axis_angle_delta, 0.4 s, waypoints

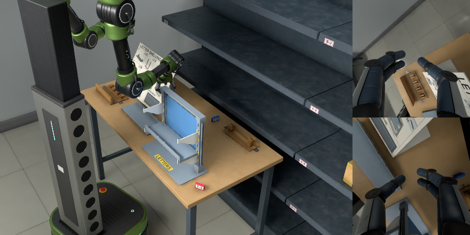R 473 -129 185, 25 10 -96, 78 -61 14, 23, tips 0 -21 145, 12 20 147, -12 19 147. L 658 404 319, 10 53 -84, 61 -70 -37, 25, tips 0 22 146, 12 -20 146, -12 -20 146. Base. Camera -1016 -1516 1421, 62 54 -57, 66 -75 0

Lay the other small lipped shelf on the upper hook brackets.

right position: -4.7 8.7 -11.5; rotation: 0.27 0.52 0.81 27.1; gripper: 2.3; thumb: 0.0 0.0 0.0; index: 0.0 0.0 0.0; middle: 0.0 0.0 0.0
left position: 0.0 0.0 0.0; gripper: 2.5; thumb: 0.0 0.0 0.0; index: 0.0 -0.1 0.0; middle: 0.0 0.0 0.0
base: 0.0 0.0 0.0
